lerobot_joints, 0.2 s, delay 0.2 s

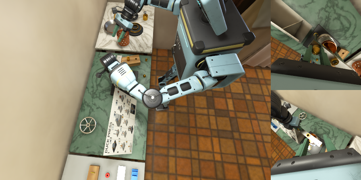R joints 92 38 -61 115 -111 80 37, 498 -88 1203, 54 40 -74, 59 -81 -1, 50. L joints 93 21 -79 75 -99 97 68, 542 118 1038, 0 0 -100, 27 -96 0, 26. Torso joints 508. Base. Camera 427 522 1801, -3 -37 -93, -100 8 0
{"right_j1.pos": 92.3, "right_j2.pos": 37.8, "right_j3.pos": -61.1, "right_j4.pos": 114.6, "right_j5.pos": -110.9, "right_j6.pos": 80.5, "right_j7.pos": 36.8, "right_grip.pos": 45, "left_j1.pos": 92.8, "left_j2.pos": 20.8, "left_j3.pos": -78.9, "left_j4.pos": 74.6, "left_j5.pos": -98.6, "left_j6.pos": 96.5, "left_j7.pos": 68.0, "left_grip.pos": 23, "t1.pos": 507.7, "forward.pos": 0.0, "left.pos": 0.0, "turn_left.pos": 0.0}

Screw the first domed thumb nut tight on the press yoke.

{"right_j1.pos": 92.3, "right_j2.pos": 37.8, "right_j3.pos": -61.1, "right_j4.pos": 114.5, "right_j5.pos": -110.9, "right_j6.pos": 80.5, "right_j7.pos": 36.8, "right_grip.pos": 45, "left_j1.pos": 93.7, "left_j2.pos": 20.9, "left_j3.pos": -80.5, "left_j4.pos": 74.4, "left_j5.pos": -97.5, "left_j6.pos": 95.5, "left_j7.pos": 27.6, "left_grip.pos": 21, "t1.pos": 507.7, "forward.pos": 0.1, "left.pos": 0.1, "turn_left.pos": 0.0}
